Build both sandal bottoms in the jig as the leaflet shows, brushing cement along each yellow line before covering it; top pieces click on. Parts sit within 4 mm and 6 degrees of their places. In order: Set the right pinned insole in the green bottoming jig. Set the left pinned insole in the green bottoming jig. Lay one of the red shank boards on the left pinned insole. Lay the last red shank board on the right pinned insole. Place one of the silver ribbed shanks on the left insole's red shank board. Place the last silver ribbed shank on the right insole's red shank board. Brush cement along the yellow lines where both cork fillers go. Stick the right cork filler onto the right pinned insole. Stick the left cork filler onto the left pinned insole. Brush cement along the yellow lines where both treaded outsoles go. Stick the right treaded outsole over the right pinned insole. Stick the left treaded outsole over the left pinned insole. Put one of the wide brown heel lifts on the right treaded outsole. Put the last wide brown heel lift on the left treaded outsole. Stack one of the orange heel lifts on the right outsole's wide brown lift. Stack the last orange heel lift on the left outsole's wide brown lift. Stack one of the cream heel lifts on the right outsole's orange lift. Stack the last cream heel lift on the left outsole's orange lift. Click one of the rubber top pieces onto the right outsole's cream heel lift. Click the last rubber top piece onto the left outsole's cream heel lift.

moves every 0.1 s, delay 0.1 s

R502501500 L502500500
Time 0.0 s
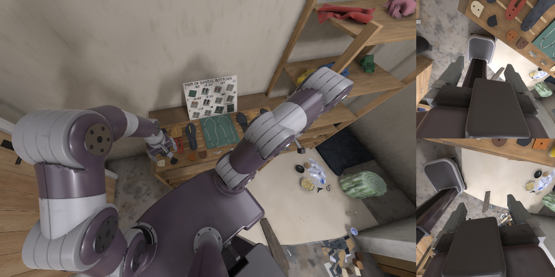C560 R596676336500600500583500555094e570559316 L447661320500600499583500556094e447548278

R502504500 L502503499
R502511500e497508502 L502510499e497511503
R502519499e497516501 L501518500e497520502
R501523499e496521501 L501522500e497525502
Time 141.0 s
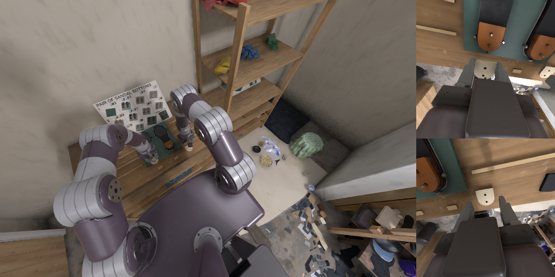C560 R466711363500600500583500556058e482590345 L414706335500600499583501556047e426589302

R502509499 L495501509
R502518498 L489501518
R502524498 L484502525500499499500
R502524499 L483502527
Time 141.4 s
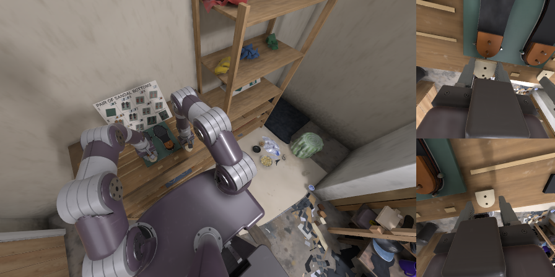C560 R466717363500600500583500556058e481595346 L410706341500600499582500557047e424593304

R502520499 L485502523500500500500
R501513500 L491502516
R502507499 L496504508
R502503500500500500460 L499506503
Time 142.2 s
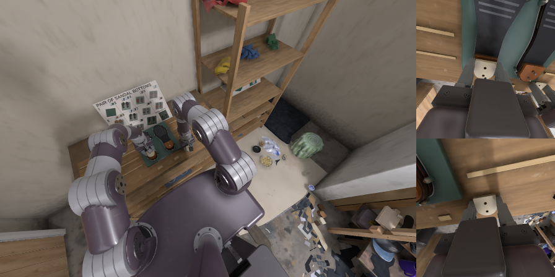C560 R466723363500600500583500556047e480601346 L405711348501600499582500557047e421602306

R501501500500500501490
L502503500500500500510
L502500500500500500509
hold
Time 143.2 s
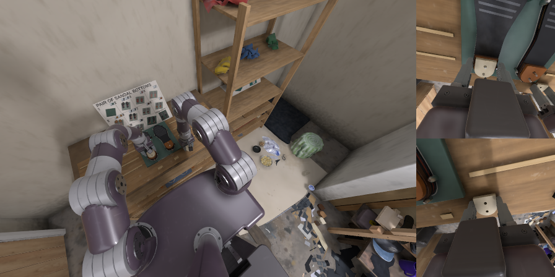C560 R464719362500600500583500556047e480597345 L405708347501600499582500557056e421599305

R462474483 L477491466500511500497
R456476481 L469499458500514500500
R458478482 L467504456499514501500
R467483486 L468506456499513501500
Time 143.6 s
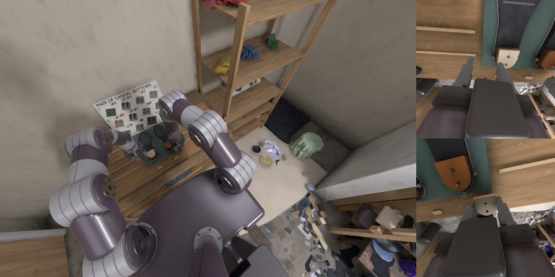C560 R448709355500600500583500556047e471589336 L393706333501600500591499541053e413591299

R479489491 L469505456499513501500
R490495496 L468505456499514501500
L468506456499514501500
L468506456500513501500
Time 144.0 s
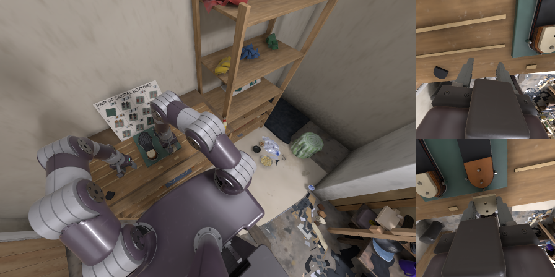C560 R441705353500600500583500556047e469588333 L379708314501600499597499523053e402590289

L467506457500512501500
L467506456499513501500
L468506456499514501500
L469505458499514501500
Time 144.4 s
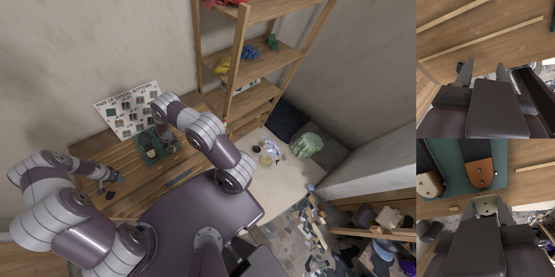C560 R442706353500600500583500556047e469588333 L365711297501600500600499504053e391590278

L472505462499513501500
L478504471499510501500
L486502480500506501500
L493501489500503501500
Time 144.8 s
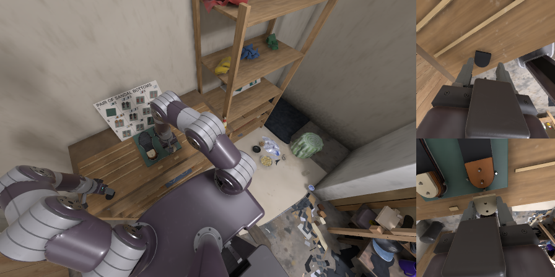C560 R442706353500600500583500556047e469588333 L356712286500600500600500490053e385592271

hold
hold
hold
hold
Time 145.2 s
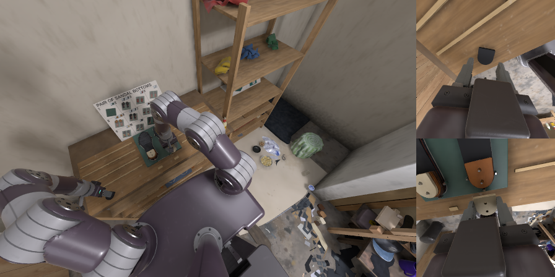C560 R442706353500600500583500556047e469588333 L354712284500600500599500488053e384592269

R494501510 L502509501499500500500
R486502521 L502517501
R483503527499500499500 L502523502
R483502526 L501523501
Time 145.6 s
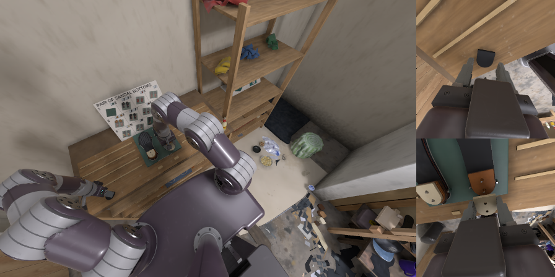C560 R437706360500600499583500556047e468592336 L354718284500600499599500488053e383598270

R489503518 L502519500
R495505509 L502512500
R500507503 L502506500
R501508501 L502502500500500500460
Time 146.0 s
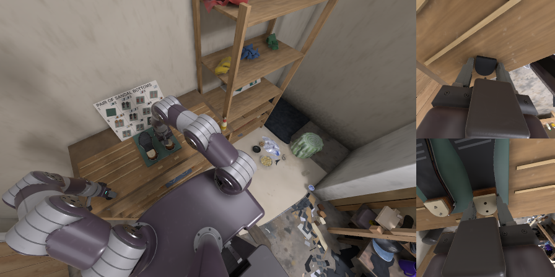C560 R433708365501600499583500556047e468597338 L355724284500600499599500488053e383603271

R501511500 L502500500500500500460
R501512499 L501500500500500500460
R502508499 L501500499500500500490
R502503500500500500510 L501500499500500500490
